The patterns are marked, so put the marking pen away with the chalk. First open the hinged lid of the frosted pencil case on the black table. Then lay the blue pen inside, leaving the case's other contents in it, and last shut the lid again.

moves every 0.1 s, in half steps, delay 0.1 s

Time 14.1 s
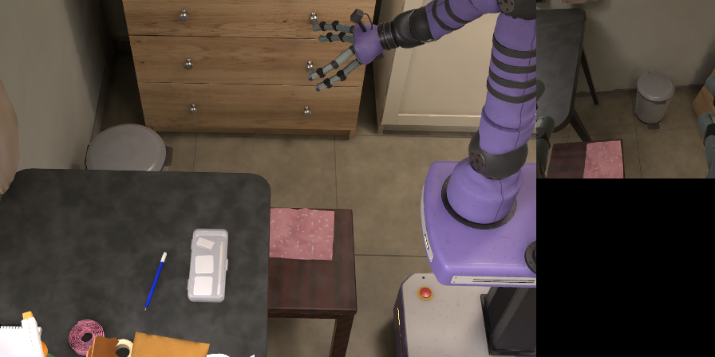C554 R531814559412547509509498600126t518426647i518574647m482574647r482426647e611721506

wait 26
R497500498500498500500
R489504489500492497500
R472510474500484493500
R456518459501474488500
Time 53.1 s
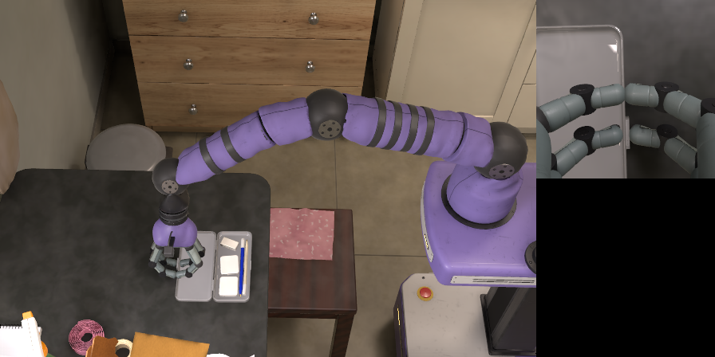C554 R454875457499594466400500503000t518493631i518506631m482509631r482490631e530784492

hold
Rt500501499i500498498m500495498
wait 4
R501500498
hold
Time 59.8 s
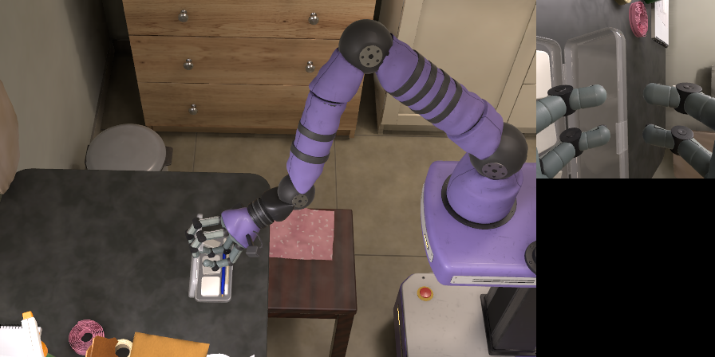C554 R465855456419548467449414501026t518479631i518521631m482521631r482479630e547756509

R500502500501500463500
R506506502500500464500
R514510501500500464500
R523514500501500463500
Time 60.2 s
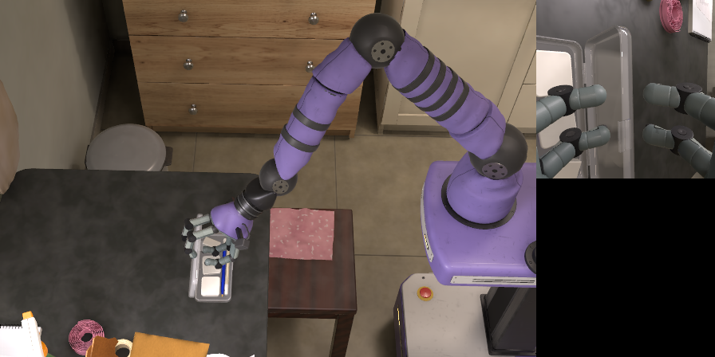C554 R465856456433566467430429501026t518479631i518521631m482521631r482479630e551750507

R531518499499500462500
R526522500504502465500t500495500i500505500m500505500r500495500
R510526500510506470500t500497500i500502500m500502500r500498500
R504528495515506474500t500495500i500505500m500505500r500495500
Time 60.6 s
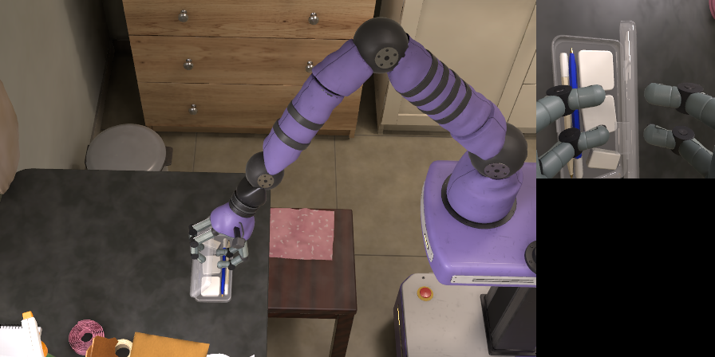C554 R472861456455584469412453501030t518477631i518523631m482523631r482477631e552748502

R506528499517506478500t500496501i500504500m500504500r500496500
R507522500518506483500t500496500i500505500m500505500r500495500
R507514500515506487500t500496501i500504501m500503501r500496501
R506506502511506489500t500497500i500504500m500503500r500496500
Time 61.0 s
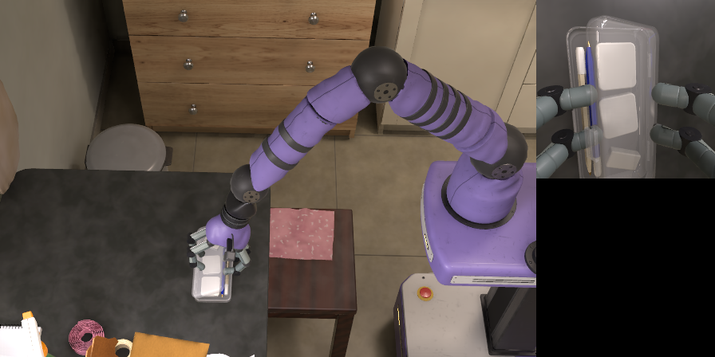C554 R473867456468593481405468501040t518472631i518527631m482528631r482472631e550750486

R503500502510504490500t500496502i500504502m500503502r500496502
R504496501509502492500t500497500i500504500m500504500r500496500
R508494499506500495500t500496504i500506505m500506505r500494505
R507494500504500498500t500496504i500506505m500506505r500494505
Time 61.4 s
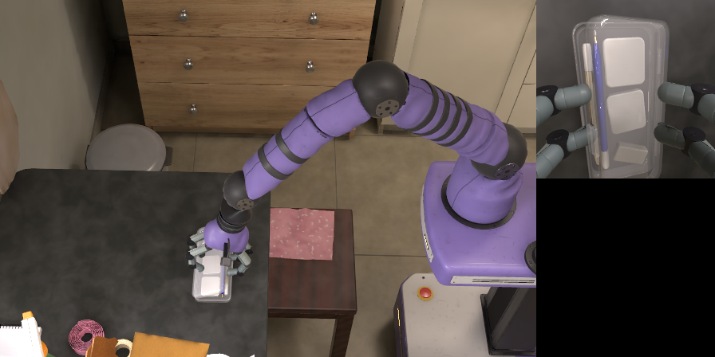C554 R475867456475596489403475501048t518468632i518532632m482531632r482468632e550751479

R506498502t500492510i500510512m500510512r500490512
R506498502t500488511i500509510m500510510r500491510
Rt500486509i500513508m500513508r500487508
Rm500509504r500492504
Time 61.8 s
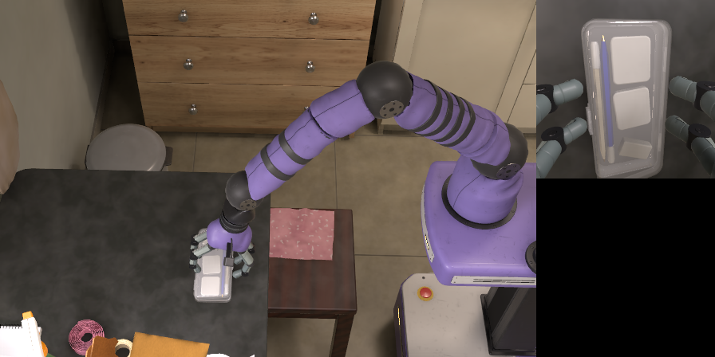C554 R476866457475596490403475501071t519457644i518544644m482544644r482456644e551750477

R500500500
hold
Rt500499500
R502500497t500498500i500501500m500501500r500499500
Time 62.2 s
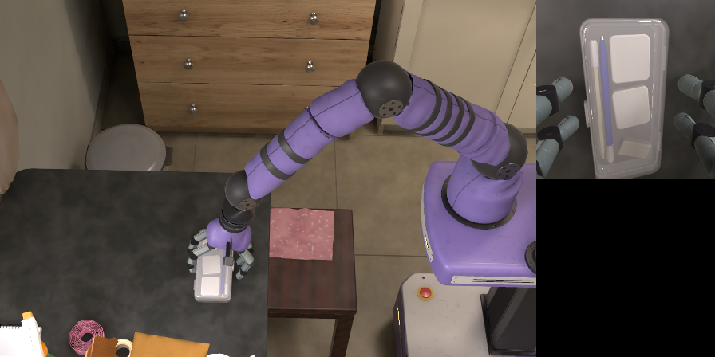C554 R476867457475596490403475501086t519449646i518551646m482551647r482449647e551750478

R502476497t500493500i500507500m500507500r500493500
R500440500t500493500
R507420508493498500500
R518420516483496502500
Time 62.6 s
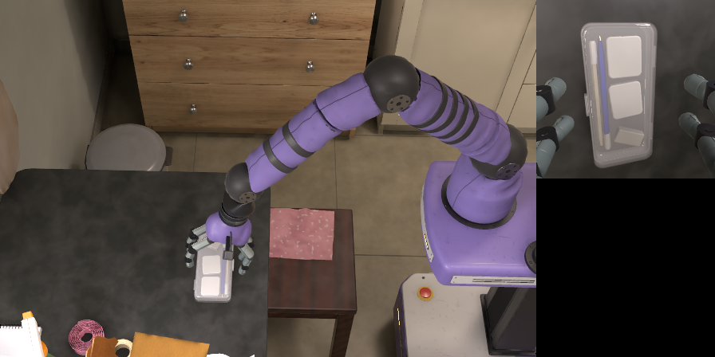C554 R476858457475596489403475501098t519443647i518557647m482557647r482444647e554747478

R523424525475494503500
R528428529470492502500
R520450523478494503500
R510480510
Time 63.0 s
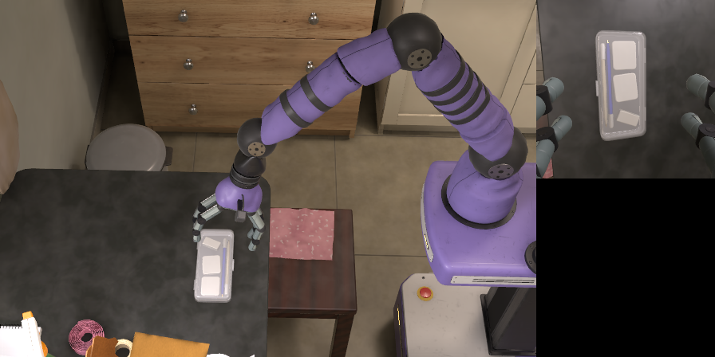C554 R481842462473592471404473502100t519442647i518558647m482558647r482443647e564737493

R503498500497498500500
hold
hold
hold
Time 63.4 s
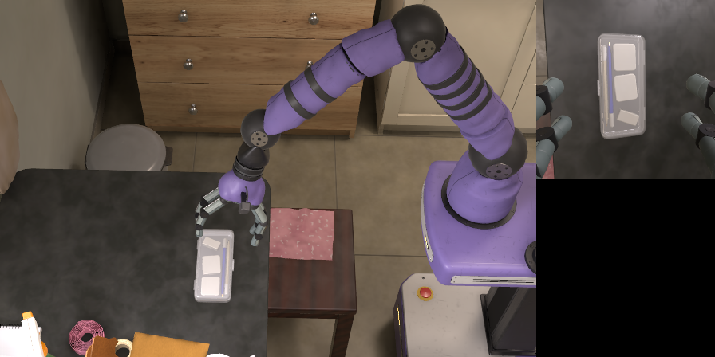C554 R482841462473591468404472501100t519442647i518558647m482558647r482443647e566736497

hold
hold
hold
R500498500
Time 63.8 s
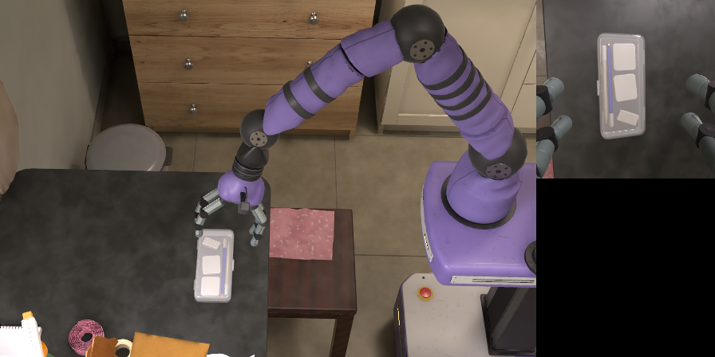C554 R482841462473591468404472501100t519442647i518558647m482558647r482443647e565736497

hold
R501500498
hold
hold
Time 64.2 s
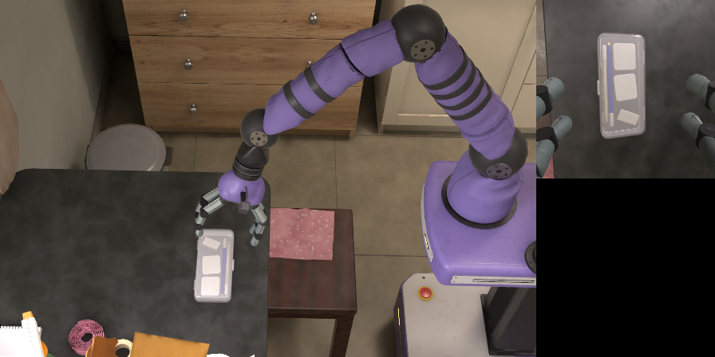C554 R482841462473591468404472501100t519442647i518558647m482558647r482443647e565736497

hold
R500498500
hold
R500500500
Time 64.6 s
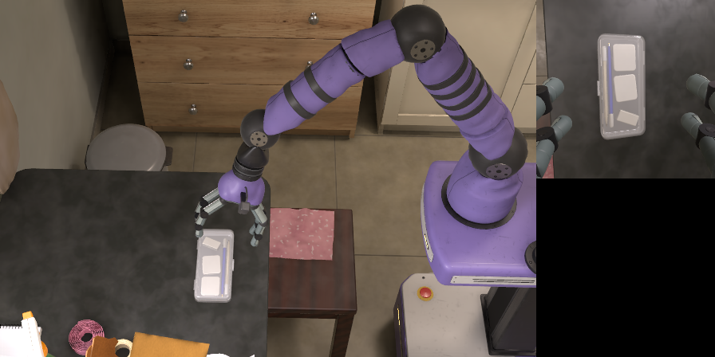C554 R482840462473591468404472501100t519442647i518558647m482558647r482443647e565736497

R502500501
hold
hold
hold
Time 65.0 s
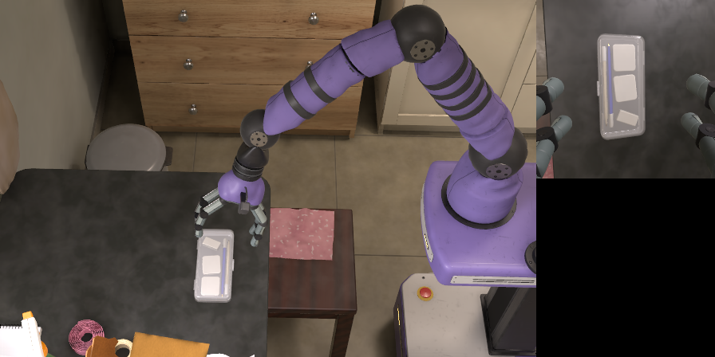C554 R482841462473591468404472501100t519442647i518558647m482558647r482443647e565736497

done
